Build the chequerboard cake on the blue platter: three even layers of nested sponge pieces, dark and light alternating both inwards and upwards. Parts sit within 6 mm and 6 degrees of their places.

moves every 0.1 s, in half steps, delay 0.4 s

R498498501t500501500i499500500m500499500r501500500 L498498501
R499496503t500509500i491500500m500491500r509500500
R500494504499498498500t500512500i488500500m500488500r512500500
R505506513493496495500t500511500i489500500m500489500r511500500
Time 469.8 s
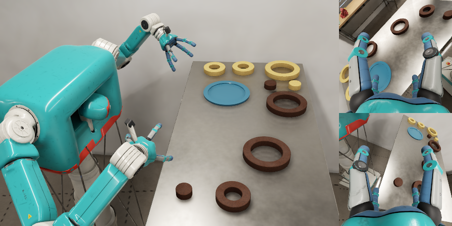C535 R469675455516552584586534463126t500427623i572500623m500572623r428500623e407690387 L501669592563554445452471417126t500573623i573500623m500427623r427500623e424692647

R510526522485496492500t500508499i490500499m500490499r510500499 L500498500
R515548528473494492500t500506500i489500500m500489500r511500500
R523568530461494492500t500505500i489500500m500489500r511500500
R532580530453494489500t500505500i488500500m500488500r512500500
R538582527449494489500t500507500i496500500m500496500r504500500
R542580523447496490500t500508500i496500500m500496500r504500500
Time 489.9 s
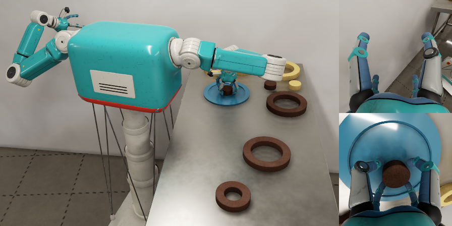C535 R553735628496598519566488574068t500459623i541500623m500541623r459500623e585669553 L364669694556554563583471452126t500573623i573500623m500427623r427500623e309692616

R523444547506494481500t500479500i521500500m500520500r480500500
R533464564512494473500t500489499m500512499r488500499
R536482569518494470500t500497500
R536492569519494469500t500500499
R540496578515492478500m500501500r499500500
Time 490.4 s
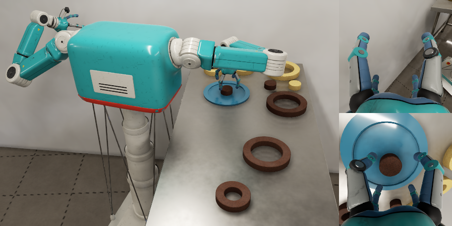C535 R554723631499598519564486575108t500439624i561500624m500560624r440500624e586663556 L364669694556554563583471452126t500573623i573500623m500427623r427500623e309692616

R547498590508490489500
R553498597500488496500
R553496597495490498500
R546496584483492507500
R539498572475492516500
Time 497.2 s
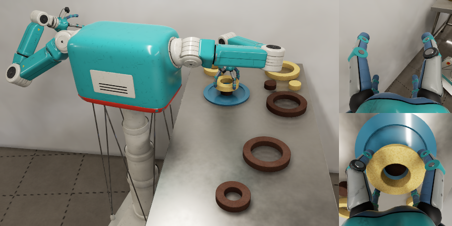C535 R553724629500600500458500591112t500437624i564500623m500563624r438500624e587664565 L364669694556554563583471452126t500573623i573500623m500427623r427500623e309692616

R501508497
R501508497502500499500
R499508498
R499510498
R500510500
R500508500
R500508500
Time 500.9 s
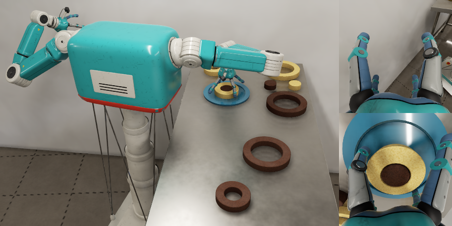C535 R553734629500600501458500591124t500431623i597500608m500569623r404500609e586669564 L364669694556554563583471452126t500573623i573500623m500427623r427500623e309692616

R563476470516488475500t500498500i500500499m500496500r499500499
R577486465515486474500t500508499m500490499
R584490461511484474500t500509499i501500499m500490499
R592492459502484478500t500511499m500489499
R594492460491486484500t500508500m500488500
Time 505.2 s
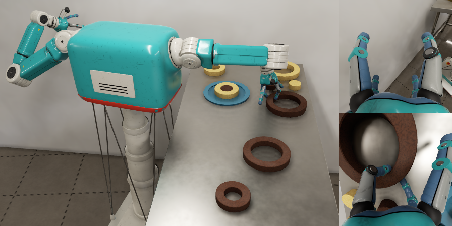C535 R604736607519596480432528568026t500480623i596500609m500520623r405500609e586656551 L364669694556554563583471452126t500573623i573500623m500427623r427500623e309692616

R492464502500494500500i494500504r506500504
R467450511498488501500t500517491i494500504m500478488r506500504
R438446520496480502500i494500504r506500503e501474506 Le500500500
R417456527498476501500i494500503r506500503
R405470531501474502500i495500503r506500503
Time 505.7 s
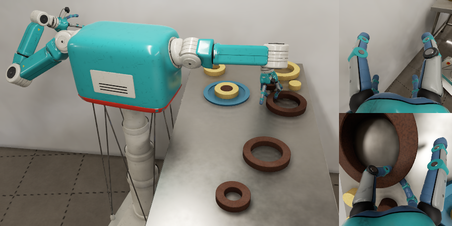C535 R604734607519596481431527567024t500481623i589500615m500518622r412500615e586655551 L364669694556554563583471452126t500573623i573500623m500427623r427500623e309692616

R399478532501474502500
R400480534503474501500i497500502r504500502
R400482534502474499500
R399482532504474498500i499500500r503500501
R399482532504474498500
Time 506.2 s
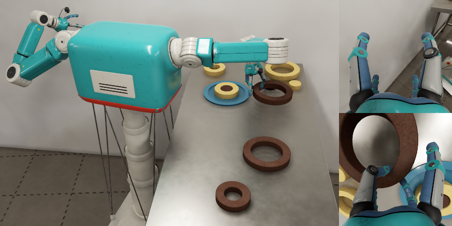C535 R584724614522596485419527552024t500481623i580500620m500518622r421500620e587651553 L364669694556554563583471452126t500573623i573500623m500427623r427500623e309692616

R399484532501474497500
R398486535499474498500i498500500e487540598
R402490533499474498500e481514608
R415502528497478499500e479500600
R434516520497482499500e480498579
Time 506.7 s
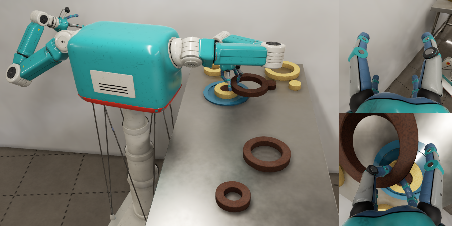C535 R557720623526596493409526531024t500481623i578500621m500518622r425500622e587661566 L364669694556554563583471452126t500573623i573500623m500427623r427500623e309692616

R463522511498488501500e484504545
R486522503498494501500e492510515
hold
R499502498
hold
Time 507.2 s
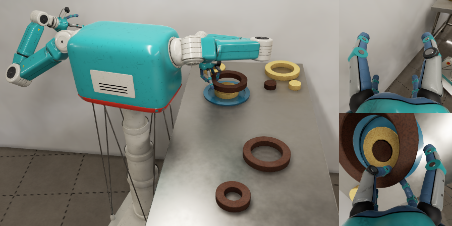C535 R535721630528596497405528511024t500481623i576500621m500518622r425500622e582666591 L364669694556554563583471452126t500573623i573500623m500427623r427500623e309691616

hold
hold
hold
hold
R500500500501500497500
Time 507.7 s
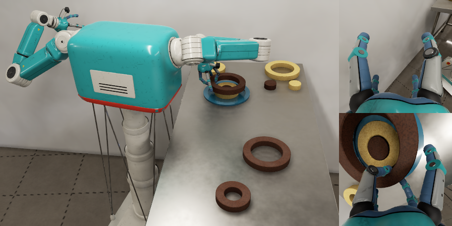C535 R534724630527596497404527510024t500481623i576500621m500518622r425500622e581667593 L364669694556554563583471452126t500573623i573500623m500427623r427500623e309692616

R500504500503500496500
R498506501504500498500
R498508501504500498500
R499508498
R500508500
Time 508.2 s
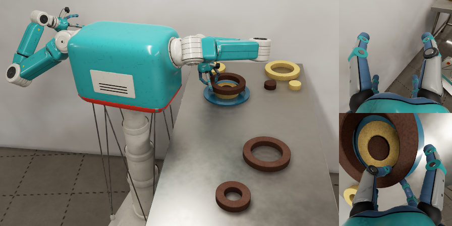C535 R534724630528596497405528510024t500481623i576500621m500518622r425500622e581668593 L364669694556554563583471452126t500573623i573500623m500427623r427500623e309692616

R500508500
R499508498t500518490i500500501m500479489
R499508498
R500508500
R500508500
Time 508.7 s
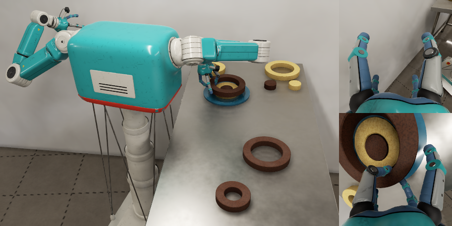C535 R534727631528596499405528511024t500481623i576500621m500518622r425500622e581669593 L364669694556554563583471452126t500573623i573500623m500427623r427500623e309692616

R499508498
R499508498
R500506500
R500502500
R500500500
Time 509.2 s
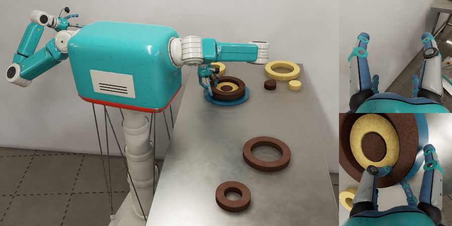C535 R534730630529596499405528511024t500481623i576500622m500519622r425500622e580671593 L364669694556554563583471452126t500573623i573500623m500427623r427500623e309692616

R500496500
hold
hold
hold
hold
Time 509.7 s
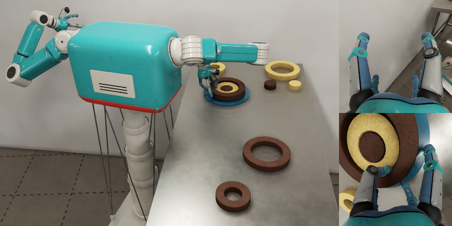C535 R534732630529596499405529511024t500481623i576500622m500519622r425500622e580672592 L364669694556554563583471452126t500573623i573500623m500427623r427500623e309692616

hold
R499498498t500515493m500482492
Rt500499501i499500500m500498501r500500501
Rt500475506i498500500m500521505r501500501
R500498500500500500500t500458504i498500501m500545503r502500502
Rt500455499m500549499
Rt500469496i499500501m500536496r502500501
R499500498t500483495m500522494
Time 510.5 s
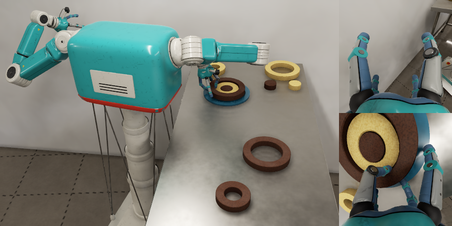C535 R534732630529596499405529511027t500479624i575500622m500520623r425500622e580672592 L364669694556554563583471452126t500573623i573500623m500427623r427500623e309692616

Rm500509497
hold
R502486499t500508500i491500500m500492500r508500500
R502468499500498500500t500512500i488500500m500488500r512500500
R518454499504498503500t500511500m500489500
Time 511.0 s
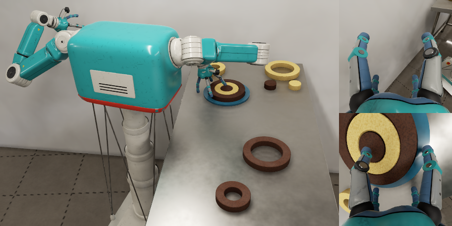C535 R534732631529596499405528511126t500429624i573500623m500570624r427500624e580672592 L364669694556554563583471452126t500573623i573500623m500427623r427500623e309692616

R547446499508496507500t500508499i490500499m500490499r509500499
R577454499515494510500t500506499i490500499m500489499r510500499
R598474499521494509500t500505500i489500500m500489500r510500500
R608488498523492505500t500505500i488500500m500488500r511500500
R614494500525492500500t500506500i495500500m500494500r505500500
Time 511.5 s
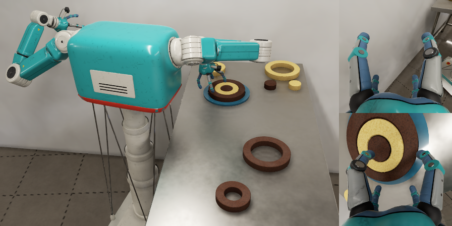C535 R537725631527596501404527510107t500440624i561500624m500560623r439500624e582668591 L364669694556554563583471452126t500573623i573500623m500427623r427500623e309692616

R614496500523494492500t500508500i495500500m500495500r504500500
R611498499515496485500t500508500i496500500m500497500r505500500
R612498500508496485500t500499500i495500500m500495500
R613500502501496486500t500504500i486500498m500486498r514500498
R613500502496498489500i499500500m500499500r501500500
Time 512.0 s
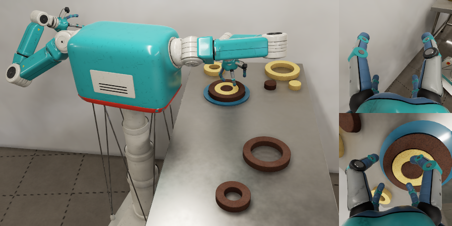C535 R565720631522595522403521508084t500448623i548500623m500546623r452500623e588649562 L364669694556554563583471452126t500573623i573500623m500427623r427500623e309692616

R612498500493498492500t500508499i493500499m500494499r508500499
R613498502491498500500t500502500i506500501m500507501r495500501
R613498502488498507500
R613498502487496514500
R611498503488494520500
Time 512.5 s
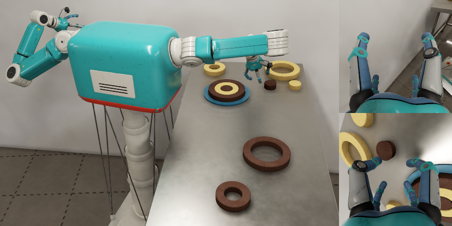C535 R595720632533591525406532506069t500455623i539500623m500538622r460500623e586642552 L364669694556554563583471452126t500573623i573500623m500427623r427500623e309692616

R607502503491494521500i501500500m500501500
R597510502493496517500
R575518500497496511500
R545522498498496505500
R520518498
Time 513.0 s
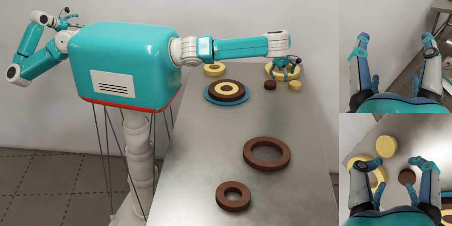C535 R625720633521596517402521499073t500457623i544500623m500544623r457500623e587647558 L364669694556554563583471452126t500573623i573500623m500427623r427500623e309692616

R506508499
hold
R501498497
hold
hold
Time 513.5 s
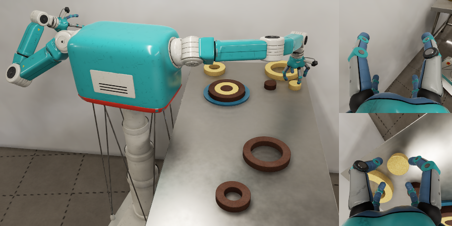C535 R638725633512598515401513496073t500457623i544500623m500544623r457500623e587656570 L364669694556554563583471452126t500573623i573500623m500427623r427500623e309692616

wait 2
R499510498
R501524497
R501538497
R499542498e498516513
R499534498
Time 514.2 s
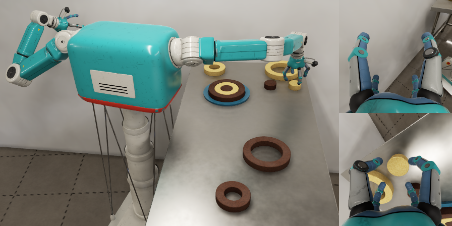C535 R639726633513598515401514496073t500457623i544500623m500544623r456500623e587657570 L364669694556554563583471452126t500573623i573500623m500427623r427500623e309692616

R500520500
R499512498
hold
hold
hold
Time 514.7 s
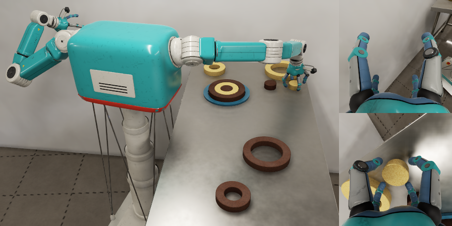C535 R639735633513598514401513496073t500457623i544500623m500544623r456500623e587660572 L364669694556554563583471452126t500573623i573500623m500427623r427500623e309691616

Rt500505500i495500500m500495500r505500500
hold
Rt500505500i495500500m500495500
Rt500505500i495500500m500495500r505500500
Rt500505500i495500500m500495500r505500500
Rt500505500i495500500m500495500r506500500
Rt500505500i494500500m500495500r506500500
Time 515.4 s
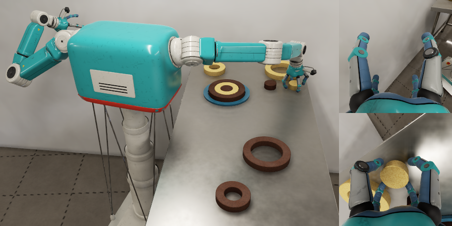C535 R639737633513598514401513496067t500460623i541500623m500541623r459500624e587661573 L364669694556554563583471452126t500573623i573500623m500427623r427500623e309691616

Rt500505500i494500500m500495500r506500500
Rt500501499i498500499m500498499r502500499
Rt500506498i492500498m500492498r509500497
Rt500510497i486500496m500485496r516500495
Rt500513496i482500494m500482494r519500494
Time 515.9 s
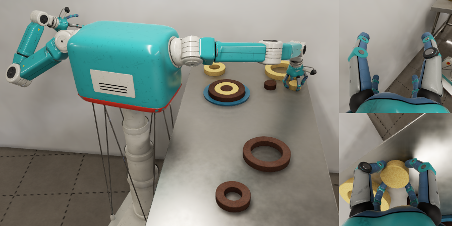C535 R639736633513598514401514496055t500466624i534500624m500535623r465500624e587661573 L364669694556554563583471452126t500573623i573500623m500427623r427500623e309691616

hold
hold
R498488501m500483495
R497472499499498498500
R483454498499490498500
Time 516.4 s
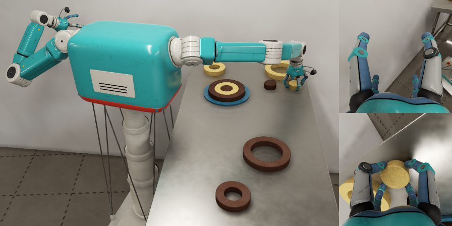C535 R639736633513598514401514496052t500468623i533500623m500534623r467500623e587661573 L364669694556554563583471452126t500573623i573500623m500427623r427500623e309691616

R455444497497482499500
R427450496497478499500
R409466495498476501500
R397480495499474503500
R392486495499472503500
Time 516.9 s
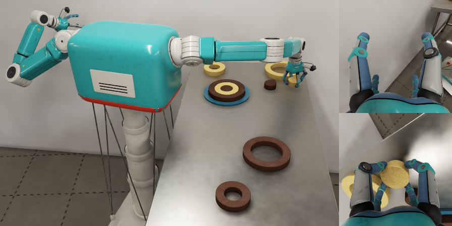C535 R636730633513598514401514491052t500468623i533500623m500534623r467500623e587658570 L364669694556554563583471452126t500573623i573500623m500427623r427500623e309691616

R392488495499472503500
R391490493500472504500
R392490495500472504500
R392490495500472504500
R392490495500472504500
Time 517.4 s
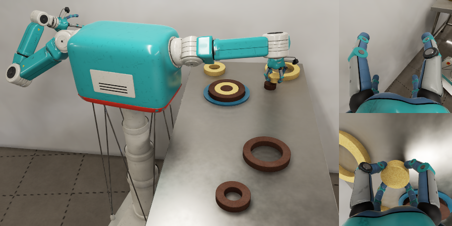C535 R610723631510598516407514467052t500468623i533500623m500534623r467500623e587647558 L364669694556554563583471452126t500573623i573500623m500427623r427500623e309691616

R392490495502472504500
R394490494501474502500
R395492496501474502500e502502512
R402498496502474499500
R418506497502478499500
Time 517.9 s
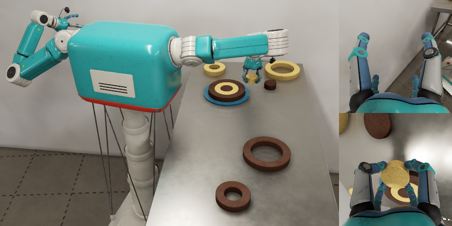C535 R581721630503598518418512444052t500468623i533500623m500534623r467500623e586642553 L364669694556554563583471452126t500573623i573500623m500427623r427500623e309691616

R443514495500484500500
R469518497
R488516500500496500500
hold
hold
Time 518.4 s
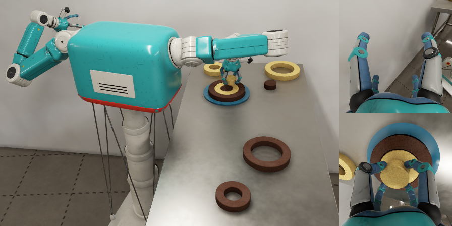C535 R556721629499598519432514428052t500468623i533500623m500534623r467500623e587644556 L364669694556554563583471452126t500573623i573500623m500427623r427500623e309692616

hold
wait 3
R499498498
hold
hold
hold
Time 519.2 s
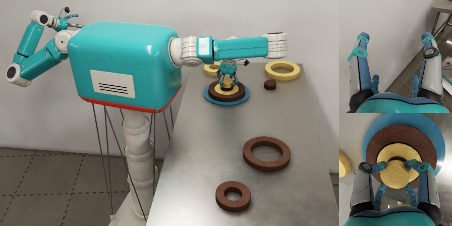C535 R553724628499598519434513426052t500468623i533500623m500534623r467500623e587648558 L364669694556554563583471452126t500573623i573500623m500427623r427500623e309692616

R500500500
R500504500499500498500
R500508500
R497510499499500498500
R497510499499500498500
R499508498
R500504500
R500502500
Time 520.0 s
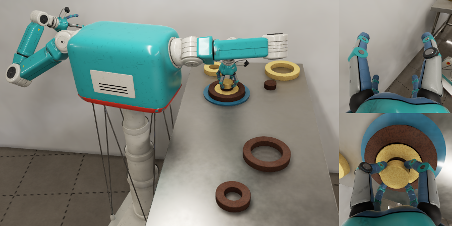C535 R553726628500598518434514426052t500468623i533500623m500534623r467500623e587649559 L364669694556554563583471452126t500573623i573500623m500427623r427500623e309692616

R500502500
R500502500
R500502500
R499502498
hold
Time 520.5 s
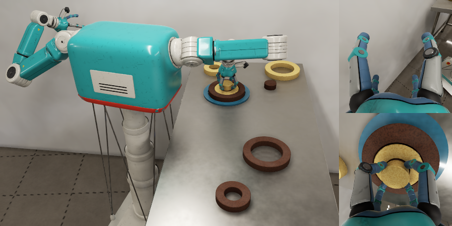C535 R553728628500598518435514426052t500468623i533500623m500534623r467500623e587651560 L364669694556554563583471452126t500573623i573500623m500427623r427500623e309692616

R500498500
hold
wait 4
Rt500508498i488500497m499488497r512500497
R499498498t500502499i496500499m500496499r504500499
Rt500499500i501500500m500501500r499500500
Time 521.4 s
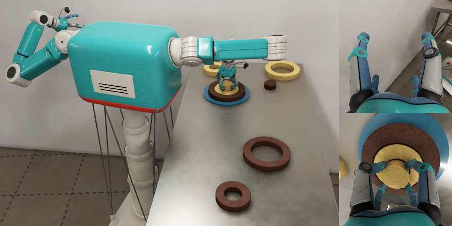C535 R553728628500598518435514426052t500468623i533500623m500534623r467500623e587651560 L364669694556554563583471452126t500573623i573500623m500427623r427500623e309692616

Rt500498500i502500500m500502500r498500500
Rt500497500i503500500m500503500r497500500
Rt500496500i504500500m500504500r496500500
Rt500494500i506500500m500506500r494500500
Rm500504500
R500498500r497500500
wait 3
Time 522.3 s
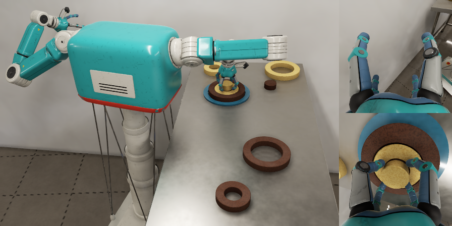C535 R553728628500598518435514426065t500461623i539500623m500539623r461500623e587651560 L364669694556554563583471452126t500573623i573500623m500427623r427500623e309692616

R500484500
R500468500
R500454500
R500448500
R500456500
R500470500
R499484498
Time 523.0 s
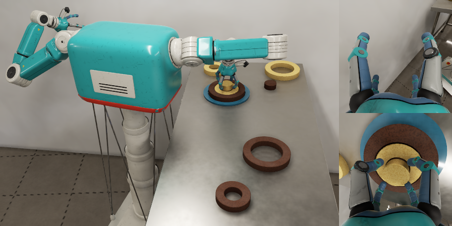C535 R553725628500598518435514426068t500459623i541500623m500541623r459500623e587649559 L364669694556554563583471452126t500573623i573500623m500427623r427500623e309692616

hold
R500498500
hold
hold
hold
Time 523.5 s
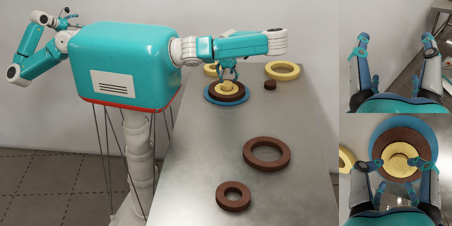C535 R553716628500598518435514426068t500459623i541500623m500541623r459500623e587644557 L364669694556554563583471452126t500573623i573500623m500427623r427500623e309692616

B499500498
B498500491
B496500479
B494500467
R500498496 L501498497 B491499458
R501498497 L503498501 B489499449
B488498439
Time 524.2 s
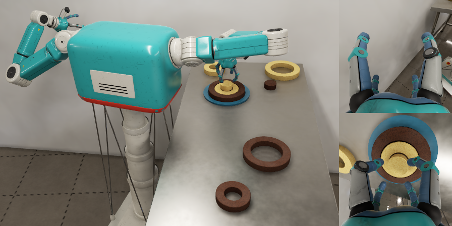C535 R553716628500598518434514426068t500459623i541500623m500541623r459500623e586644556 L364669694556554562582471451126t500573623i573500623m500427623r427500623e309692617

B486498430
R499498498 L500498500 B485497422
B484496414
R501498497 B483495408
L503498501 B482495401
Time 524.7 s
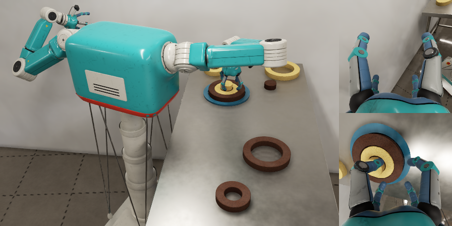C535 R555716606503598518424514436068t500459623i541500623m500541623r459500623e578644531 L378669700565554554574471440126t500573623i573500623m500427623r427500623e312691632

B483494397
B484492397
B485492397
L500498500500502500500 B486492400
L498498501 B487490409
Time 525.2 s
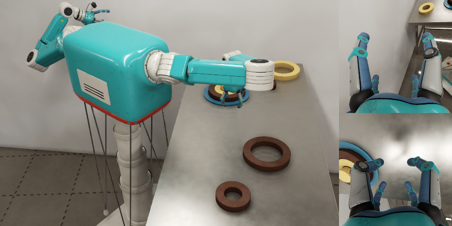C535 R552716571507598516411514457068t500459623i541500623m500541623r459500623e555643492 L403669705576554536557471423126t500573623i573500623m500427623r427500623e322691655

L500498500500500500500 B487490417
B489489424
L498498501 B491488435
R501498502 B493487449
L498498501 B494487463
